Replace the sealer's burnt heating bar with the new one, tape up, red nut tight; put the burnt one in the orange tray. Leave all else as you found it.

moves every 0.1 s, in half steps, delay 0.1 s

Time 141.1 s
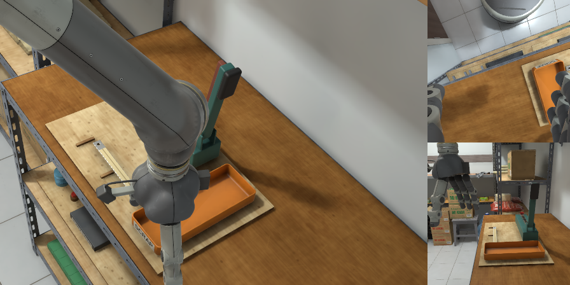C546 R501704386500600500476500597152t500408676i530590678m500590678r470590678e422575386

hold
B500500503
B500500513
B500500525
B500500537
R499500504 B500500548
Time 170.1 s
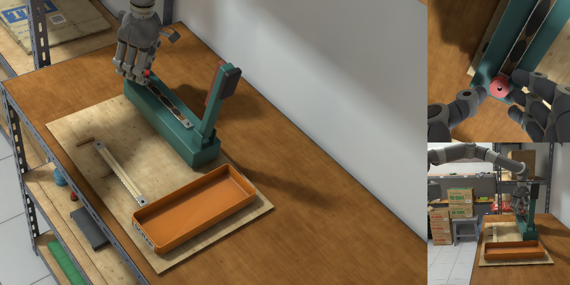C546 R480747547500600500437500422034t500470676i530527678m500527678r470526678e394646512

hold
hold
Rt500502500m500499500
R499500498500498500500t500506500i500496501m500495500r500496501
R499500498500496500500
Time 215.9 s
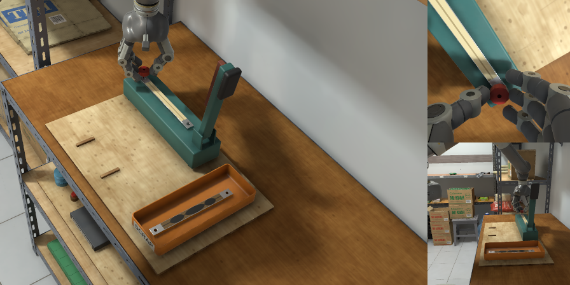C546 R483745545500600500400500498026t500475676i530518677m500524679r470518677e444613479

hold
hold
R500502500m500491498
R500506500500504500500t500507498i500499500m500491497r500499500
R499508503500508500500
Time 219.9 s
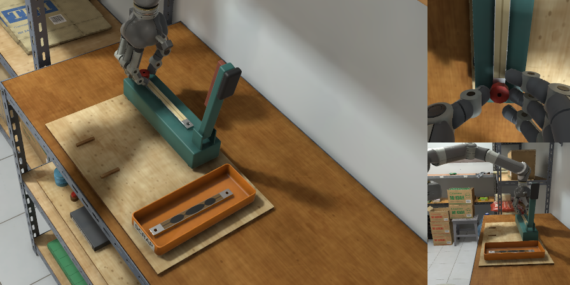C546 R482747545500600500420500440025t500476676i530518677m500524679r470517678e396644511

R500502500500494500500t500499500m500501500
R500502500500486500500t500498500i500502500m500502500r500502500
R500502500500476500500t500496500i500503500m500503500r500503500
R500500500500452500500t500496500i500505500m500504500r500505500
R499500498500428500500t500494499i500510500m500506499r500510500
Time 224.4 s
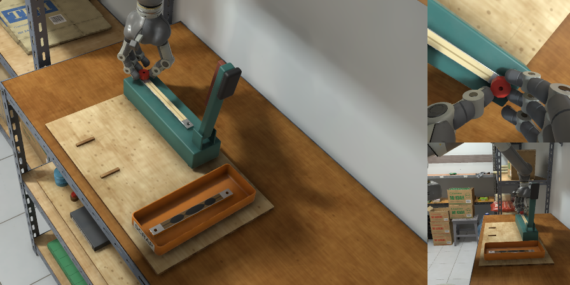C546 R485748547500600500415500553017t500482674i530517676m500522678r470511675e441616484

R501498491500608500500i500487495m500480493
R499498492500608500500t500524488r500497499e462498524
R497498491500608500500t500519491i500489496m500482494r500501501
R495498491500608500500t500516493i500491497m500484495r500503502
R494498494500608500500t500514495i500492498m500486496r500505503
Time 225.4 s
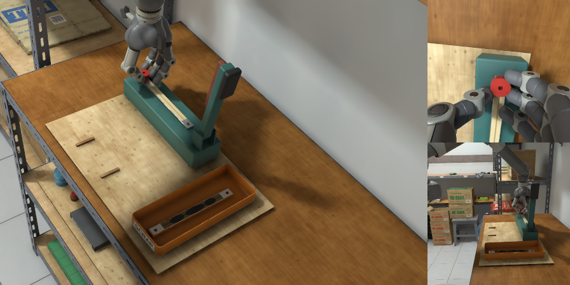C546 R483748542500600500588500547017t500481675i530517677m500521678r470512676e422617495

R489500504500608500500
R489500506500608500500t500509497
R490500508500608500500t500511496i500497499m500490497r500499500
R491500510499608498500t500513495i500496499m500489497r500498500
R493500511499608498500r500498499
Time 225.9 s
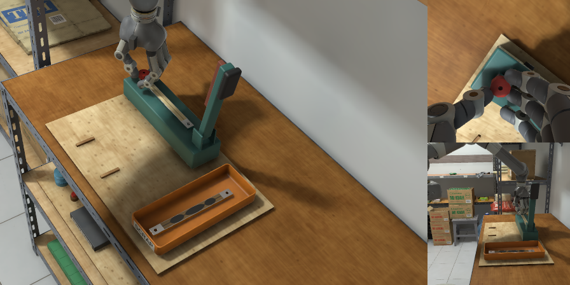C546 R480748543500600500585500447017t500481675i530517677m500521678r470513676e409623502

R496500512500608500500
R500500511500608500500t500510496m500489496r500501500
R502500510500608500500t500509497i500496499
R504500511500606500500t500508497m500490497e469546520
R506500511500606500500i500497499e471552519
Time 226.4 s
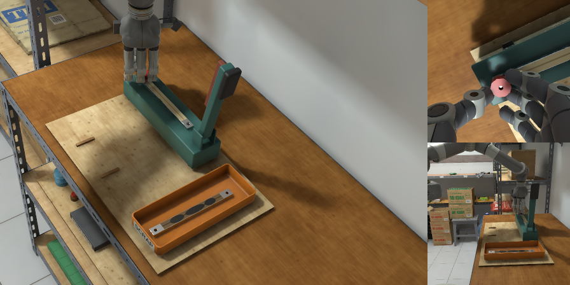C546 R479748546499600500497500400017t500481675i530517677m500521678r470513676e400634508

R507500508499608498500t500507498m500491497r500501501e476546515
R509500507499608498500e481544513
R510500505500600500500e487544511
R506500500500562500500t500506498i500498499r500501500
Rt500505498m500493498
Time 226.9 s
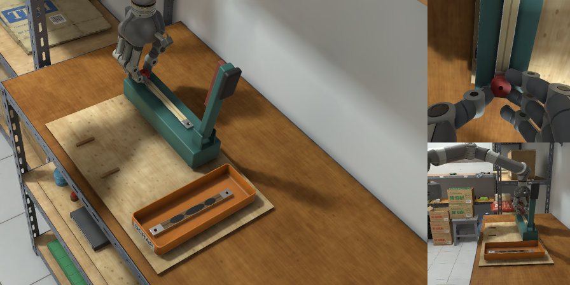C546 R481748548500600500420500440017t500481675i530517677m500521678r470514677e395645512

Rt500504498i500499500r500502500
R501500497500500500500
Rt500505498m500492497
Rm500494498r500499500
R501500497500496500500t500502500i500499500m500498500r500499500
R501500496500492500500t500499500i500501500m500501500r500501500
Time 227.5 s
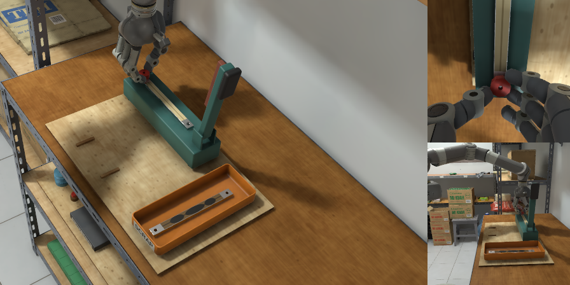C546 R481748548500600500420500440018t500480675i530517677m500521679r470515677e395645512

R501500496500486500500t500498500i500502500m500502500r500503500
R501500496500476500500t500497500i500504500m500504500r500504500
R498500494500452500500t500496500i500505500m500504500r500505500
R495500493500428500500t500493500i500507500m500506499r500508501
R495500491500412500500t500493500m500503499r500507501
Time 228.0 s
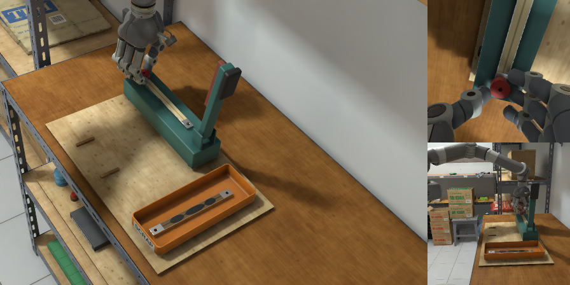C546 R480748547500600500448500414028t500475676i530523678m500526679r470521677e397640510

R495498491500402500500t500496500m500501499r500506501
R499498492500396500500m500499500
R500500489500392500500i500501500
R502500489500392500500e530464483
R504498492500390500500e530468483
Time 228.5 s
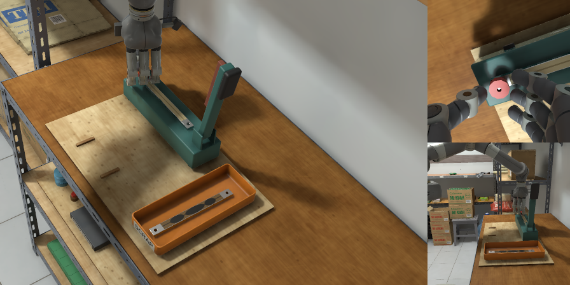C546 R480748544500600500545500411033t500471676i530526678m500527678r470526678e404628506

R504498494500390500500
R508500493500392500500
R510500492500392500500
R509500497500388500500
R511498500500386500500
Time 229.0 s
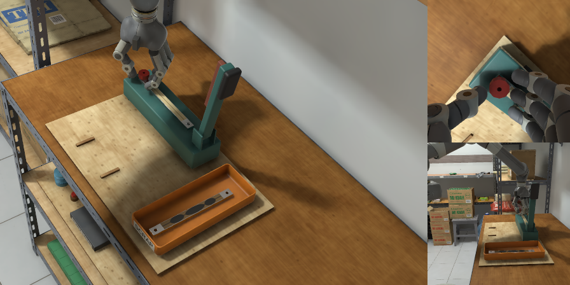C546 R482748542500600500600500498033t500471676i530527678m500527678r470526678e415619499

R511500502498386501500
R510500503500386500500
R508500505500388500500
R506498506500388500500
R505500509500386500500e536498481
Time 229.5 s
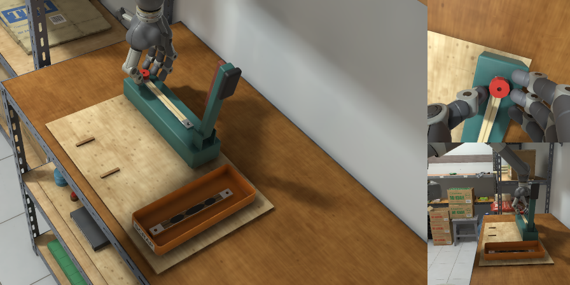C546 R485748543500600500546500589033t500471676i530527678m500527678r470526678e428616492

R504500511500386500500e532500482
R500500511500386500500e534500481
R497498510500386500500
R497498510500386500500
R495500508500388500500
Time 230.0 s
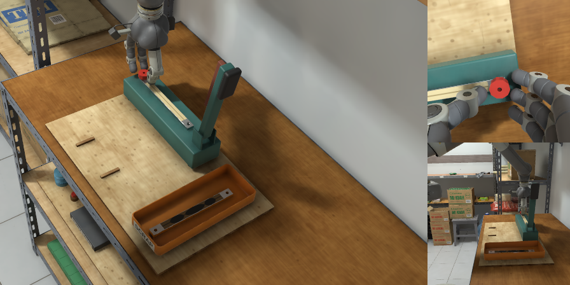C546 R485747546500600500441500580033t500471676i530527678m500527678r470526678e437615486

R492502507498388501500
R491500505498386501500
R489500504501386502500
R492500501501414502500
R497500499500460500500
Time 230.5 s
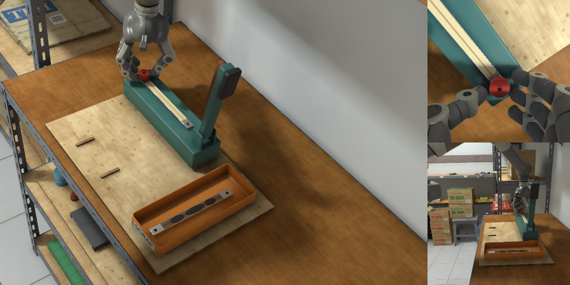C546 R482747548500600500400500491033t500471676i530527678m500527678r470526678e445616481

R498500501
hold
hold
R500500500500502500500t500505500i500496500m500495500r500496500
R500500500500504500500
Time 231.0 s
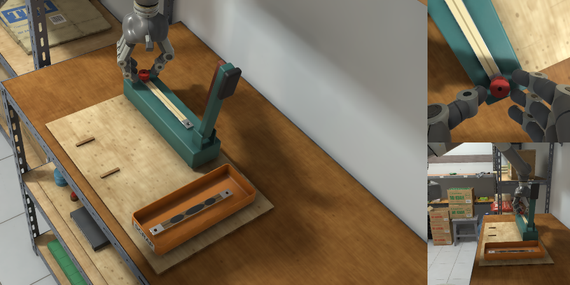C546 R482748548500600500401500488032t500472676i530526678m500526678r470526678e445616481

R500500500500506500500t500505500m500495500r500496500
R502500499500510500500t500505500i500496500m500495500r500496500
R502500499500514500500t500505500i500496500m500499500r500496500
R502500499500518500500i500496500r500496500
R504500501500532500500t500506498i500498500m500495499
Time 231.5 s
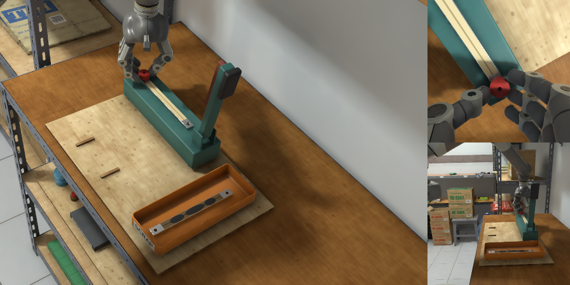C546 R483748548500600500400500499022t500478676i530520678m500523679r470520678e445616481

R504500499500552500500t500519492i500492497m500487496r500492497e483498512
R505500496500576500500t500528485i500487494m500482493r500487494
R506500494500598500500t500523489i500490496m500485495r500490496
R505500490500608500500t500520491m500484495
R503498490500608500500t500518493i500492498m500485495r500500501
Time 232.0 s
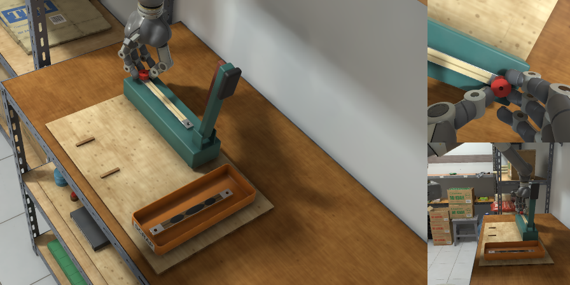C546 R485748547500600500428500569016t500483674i530517676m500521678r470508673e439616485

R498498490500608500500t500516493r500502501
R497498491500608500500t500515494i500493498m500486495r500502501e460498523
R497500491498608501500t500513495i500494498m500487496r500503501
R493498492498608501500t500511496i500495499m500488497r500503502
R491500493499608498500t500510497m500489497r500503502
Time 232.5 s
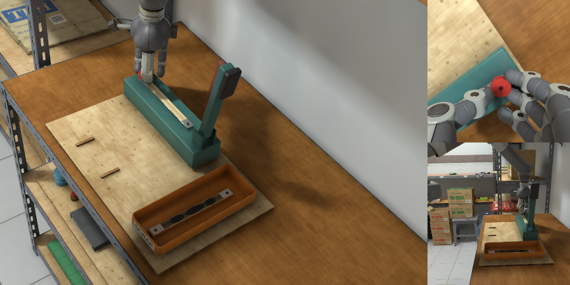C546 R485748544499600500524500597016t500482675i530518677m500521678r470511675e430616491

R490500495499608498500t500509496i500496499m500490497r500503501
R489500498500608500500t500508497i500497499m500492498r500503501
R489500498500608500500t500506498i500499500m500494498r500503501
R487500500500608500500t500505498r500503501
R488500502500608500500m500493498
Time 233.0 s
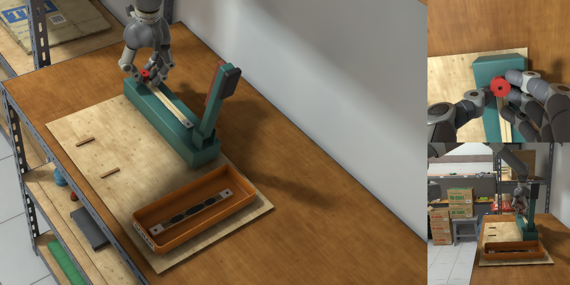C546 R483748542500600500596500528017t500481675i530518678m500521679r470515677e419618497

R489500504500608500500m500493498e453524528
R489500506500608500500
R491500510500608500500t500506498
R493500511500608500500i500499499
R496500512500608500500
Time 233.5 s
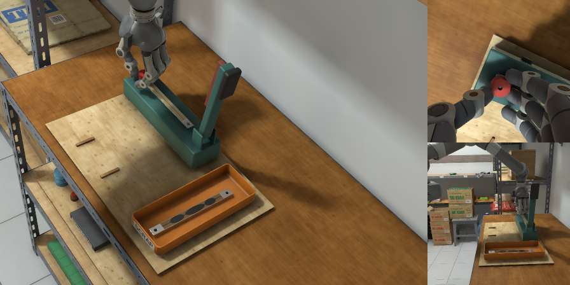C546 R480748543500600500572500431018t500480675i530518677m500521679r470516677e407625504

R498500511500608500500
R500500513499608498500t500507498m500492498
R502500512499608498500t500508497i500497499m500492497r500499499
R505500509502608499500e471548519
R507500508502608499500r500499500
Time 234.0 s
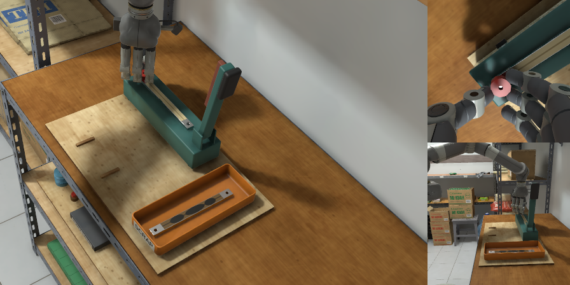C546 R479748546500600500477500403017t500481675i530518677m500521678r470515676e398636509

R509500507500606500500
R510500505500600500500
R507500502500564500500
hold
R501500497500504500500
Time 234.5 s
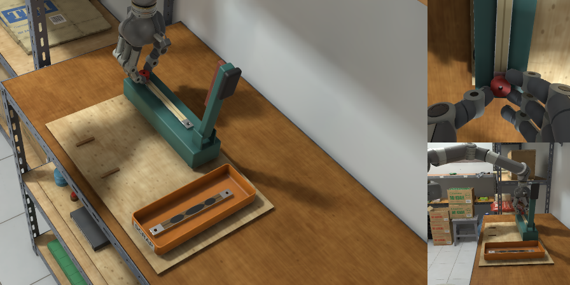C546 R481748548500600500420500440017t500481675i530518677m500521678r470515677e395645512

hold
hold
R501500497500496500500t500505498i500498500m500493498
R501500496500492500500t500502499i500499500m500498499
R499498496500486500500t500499500i500501500m500501500r500501500
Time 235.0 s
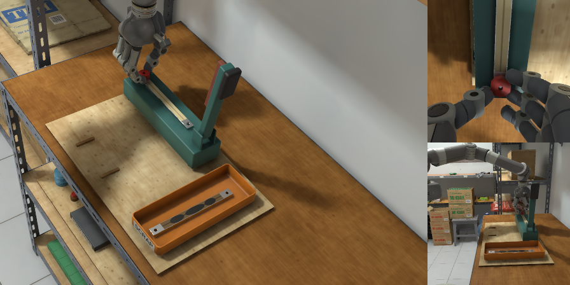C546 R481748548500600500421500438018t500480675i530518677m500521678r470515677e395644512

R499500496500476500500t500498500i500502500m500502500r500502500
R498500494500452500500t500497500i500504500m500503500r500504500
R495500493499428498500t500496500i500504500m500504500r500505500
R495500491500412500500t500493500i500506500m500506500r500509501
R497500491500402500500t500493500m500504500r500508501
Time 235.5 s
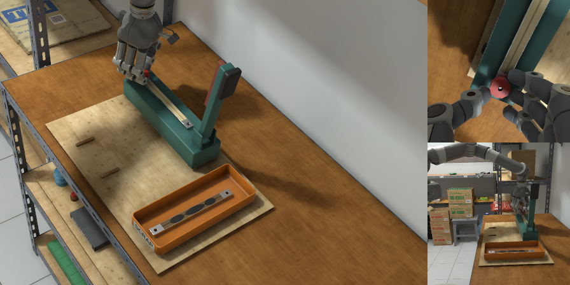C546 R480748546500600500464500407028t500475676i530523677m500526679r470520677e398637510

R500498489500396500500t500495500m500501500r500506501e521462486
R498498490500392500500t500498500i500502501
R501500491500392500500
R504498492500392500500r500501500
R507498491500390500500
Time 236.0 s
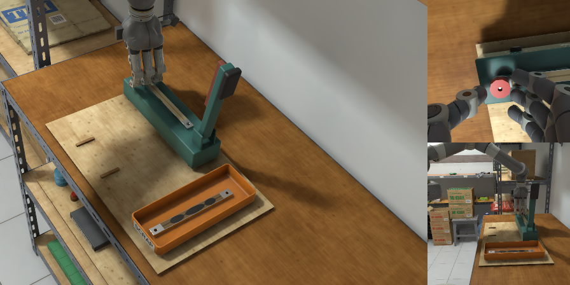C546 R480748544500600500563500422034t500471676i530527678m500527679r470526678e406626505

R508500493500388500500
R509500495500388500500
R509500497500388500500
R510498498500388500500
R511498500500386500500e539486479
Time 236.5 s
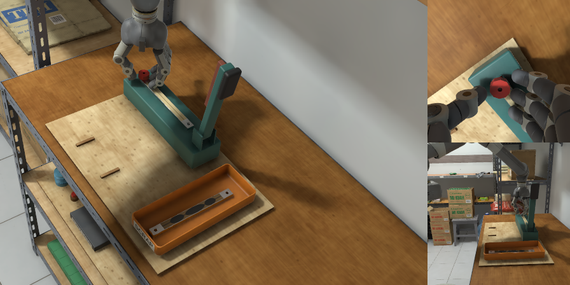C546 R483748542500600500598500520034t500471676i530527678m500527679r470527678e418618497

R510500505500386500500
R509500507500388500500
R509500507500388500500
R506500506500386500500
R502500510500386500500
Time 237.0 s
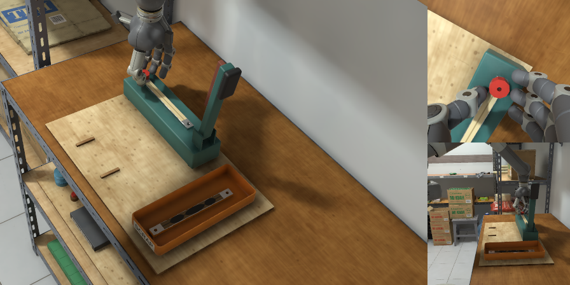C546 R485748544500600500525500597034t500471676i530527678m500527679r470527678e430616491

R500500511500388500500
R500500511500388500500
R497498510500388500500
R493500509500388500500
R492500507500386500500e522502485
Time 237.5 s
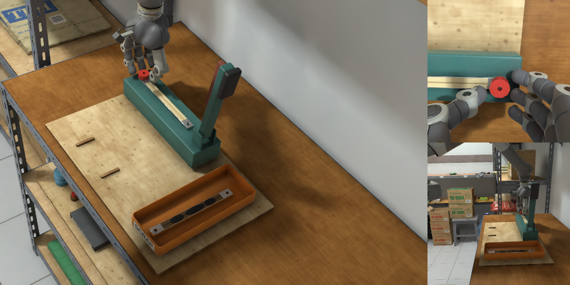C546 R484748547500600500425500566034t500471676i530527678m500527679r470527678e439616485

R491500503500386500500
R488500502500388500500
R492500501500418500500
R498500501500466500500
R501500502500494500500
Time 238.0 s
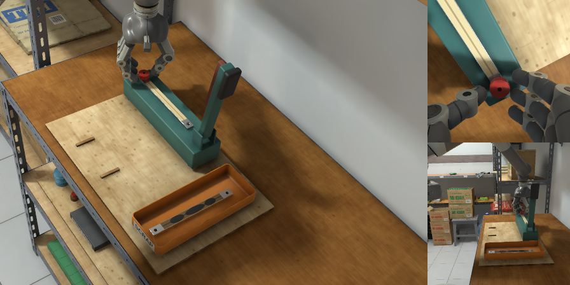C546 R482748548500600500400500490034t500471676i530527678m500527679r470527678e444616481

R500500500
Rt500501500i500498500m500498500
R500500500500502500500t500505500i500494500m500494500r500496500
R500500500500504500500
R500500500500506500500t500505500i500494500m500494500r500496500
R502500499500508500500t500505500i500495499m500495499r500496500
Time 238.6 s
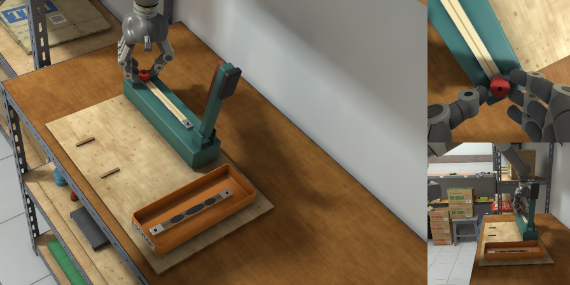C546 R482748548500600500400500492025t500474676i530522678m500522679r470524678e444616482

R503500501500512500500t500505500m500499499r500496500
R503500501500516500500t500501500i500499500m500498499r500501500
R504500499500526500500t500510496i500495498m500492497r500496498
R504500499500542500500t500518492i500491497m500487496r500492497
R505500496500566500500t500519492i500490497m500486496r500491497
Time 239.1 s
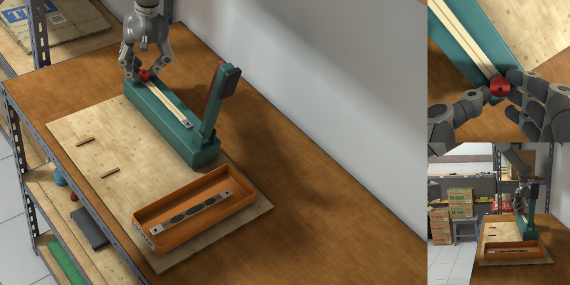C546 R483748548500600500401500511020t500479675i530517677m500522678r470520677e443616483

R506498494500590500500t500519492i500490497m500484495r500492498
R505498492500604500500t500520491i500490496r500495498
R505498490500606500500t500521491i500488496m500482494r500495499
R502498489500606500500t500519492i500489496m500483495r500498500
R498498490500608500500t500516493i500490497m500485495r500501501e464500524
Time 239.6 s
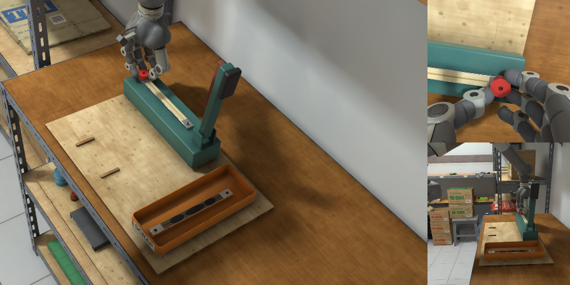C546 R485748546500600500447500585016t500482674i530516677m500521678r470509674e437616487

R497498491500608500500t500513495i500492497m500487496r500503501e460500525
R495498491500608500500t500511496i500493498m500489497r500504502
R493498492498608501500t500509497i500494498m500490497r500504501
R491500493498608501500t500508497i500495498m500491497r500504501
R490500495500606500500t500506498i500496499m500492498r500504501
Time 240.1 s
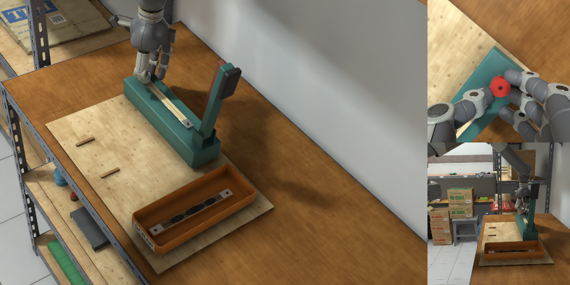C546 R485748543500600500548500588017t500480675i530516678m500521679r470513676e427616493

R489500498500606500500t500505498i500497499
R489500500500608500500
R488500502500608500500m500492497
R487500505500606500500e451522529
R488500507500606500500t500508497m500492497
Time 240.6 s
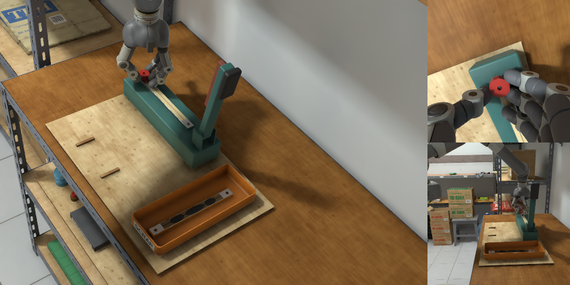C546 R482748542500600500600500504018t500479676i530516677m500520679r470516677e415620499

R490500508500608500500t500509497i500497499
R491500510500608500500i500496499m500491497r500499500
R494500513499608498500t500510497
R496500512499608498500m500490497
R500500513500606500500t500508497
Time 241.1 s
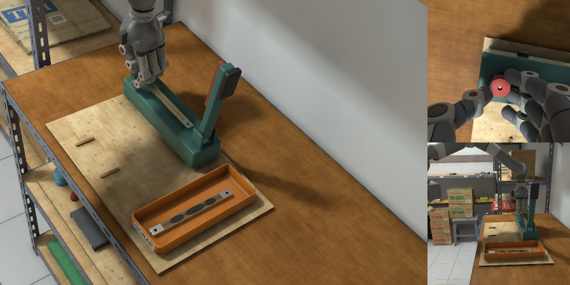C546 R479748544500600500553500416018t500480675i530516678m500521679r470516677e404628506

R502500512500606500500t500507497m500491497
R504500511502606499500t500505498i500497499m500492498r500501500e469548520
R506500511501606497500t500504498m500493498r500502500
R510500509500608500500
R511500507500608500500m500492498
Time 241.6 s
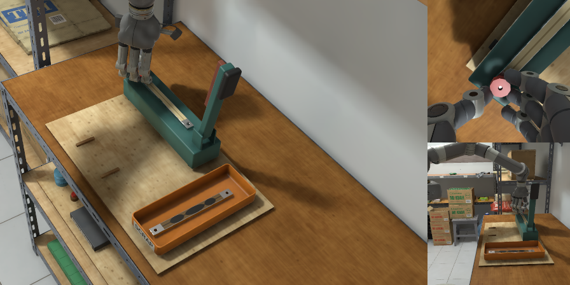C546 R480748547500600500455500411018t500479675i530516678m500521679r470516677e397641511

R508500504500578500500t500507498m500491497r500499500
R504500501500534500500t500509497i500495498m500489497r500498500
Rt500510497
Rt500507497i500496498m500491497
hold
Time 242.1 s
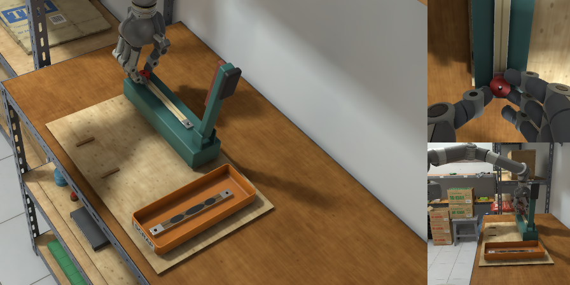C546 R481748548499600500419500441017t500480675i530516678m500521679r470515676e396645512

R501500497499496498500t500503499i500498500m500496499
R501498497499494498500t500500501i500500501m500501500r500501500
R501498497500490500500t500499500i500502500m500502500r500502500
R501500496500482500500t500498500i500503500m500503500r500504500
R498500494500462500500t500496499i500504499m500503499r500505500
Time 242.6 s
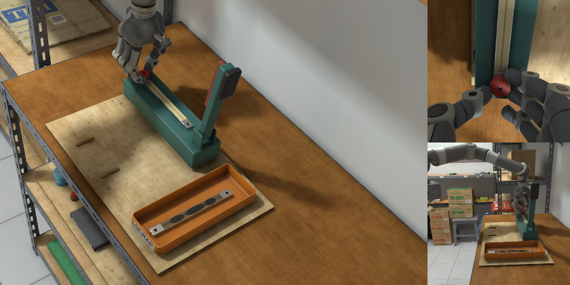C546 R481748547500600500425500434022t500478676i530518678m500523679r470517676e395644511

R496500495500438500500t500493500i500508500m500506500r500508501
R495500493500416500500t500492500i500508500m500504499r500507501
R495500491500402500500t500495500r500506501
R497500491500396500500t500498500m500500499e521462486
R498498490500394500500e522464485
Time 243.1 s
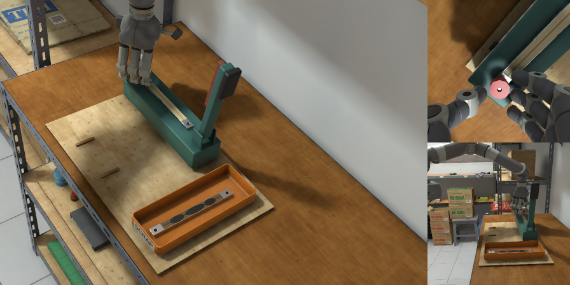C546 R480748545500600500497500400034t500470676i530527678m500528678r470526677e400634508

R500498489500394500500
R503498490500394500500
R505500492500396500500
R508500493498396501500
R509500495498394501500
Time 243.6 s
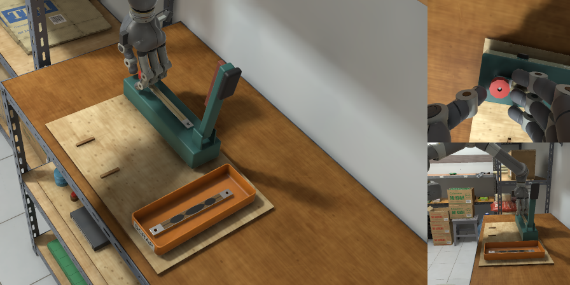C546 R481748543500600500584500446034t500470676i530527678m500527678r470526678e409624503

R509500497500394500500
R509498497500396500500
R508498499500394500500
R510500503501394502500e539488479
R510500505501396502500
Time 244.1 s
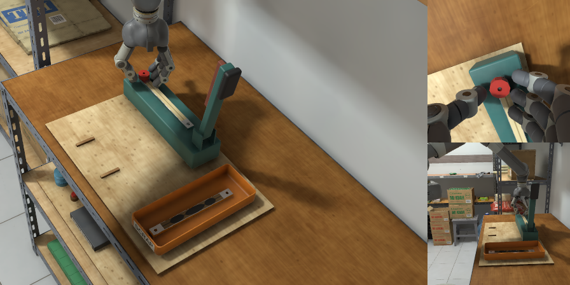C546 R483748543500600500589500545034t500470676i530527678m500527678r470526678e421618496

R508500505500396500500
R506500506500394500500
R505500509500394500500
R503500509500394500500
R501500508500396500500
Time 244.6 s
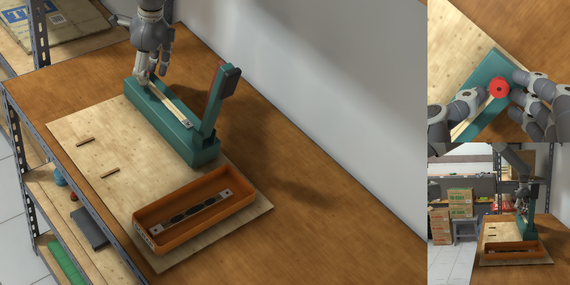C546 R485748545500600500507500600034t500470676i530527678m500527678r470526678e432616490

R499498509500396500500
R497498510500394500500
R495500508500394500500
R494500506500396500500e523502487
R492500507500396500500
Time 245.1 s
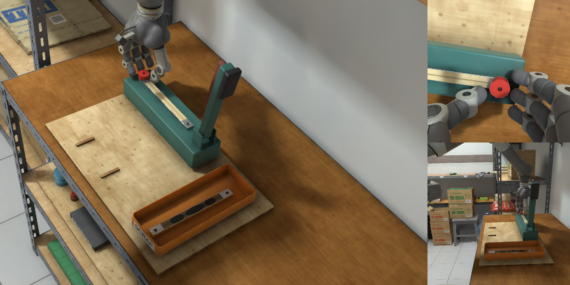C546 R484748547500600500418500558034t500470676i530527678m500527678r470526678e440616485

R491500503500394500500
R490500502500394500500
R494500500500424500500
R496500501500468500500
R498500501
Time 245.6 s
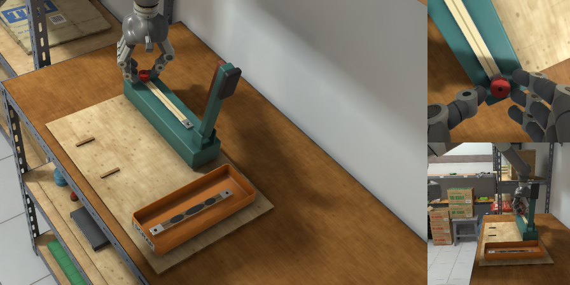C546 R482748548501600500401501485034t500470676i530527678m500527678r470526678e445616481

hold
Ri500499500
Rt500505500i500495500m500495500r500496500
R501500502500504500500
R501500502500506500500t500505500i500495500
R501500502500508500500t500505500i500495500m500495500r500496500
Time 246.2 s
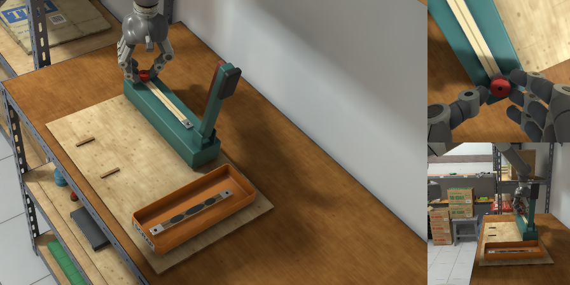C546 R482748548500600500401500487026t500474676i530523678m500523678r470523678e445616481

R503500501500512500500t500505500i500496500m500495500r500496500
R502500499500516500500i500497500
R504502499500526500500t500503499i500499499m500498499r500499500
R506500498500542500500t500511496i500495498m500494498r500496499
R508500497500568500500t500513494i500494497m500493497r500495498
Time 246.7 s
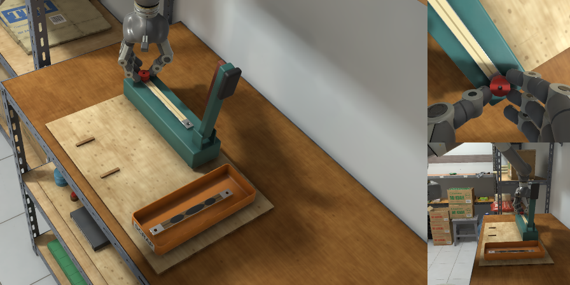C546 R483748548500600500401500511018t500479675i530518677m500521678r470519677e443616483

R509500495500596500500t500513494i500494498m500491497r500495498
R508500493500610500500t500513494i500493497m500490496r500496498
R507498489500614500500t500514494i500492498m500489496r500497499e466500523
R504498488500614500500t500516493i500491497m500488496r500496499e464498524
R502498489500614500500t500517493r500497499e465498521
